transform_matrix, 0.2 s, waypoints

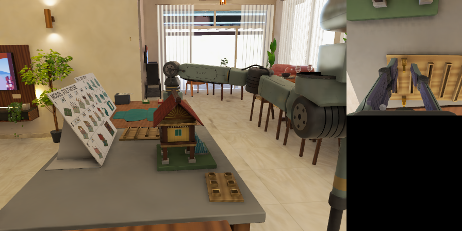R 717 -375 73, 0 0 -100, 96 28 0, 28. Base. Camera 421 682 384, 26 -93 -24, -96 -26 -2
matrix: -0.277 0.961 0.003 0.717 0.961 0.277 -0.004 -0.375 -0.004 0.002 -1.000 0.073; gripper: 0.028
base: 0.000 0.000 0.000

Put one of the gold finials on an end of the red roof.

matrix: -0.270 0.963 0.002 0.717 0.963 0.270 -0.003 -0.376 -0.003 0.001 -1.000 0.049
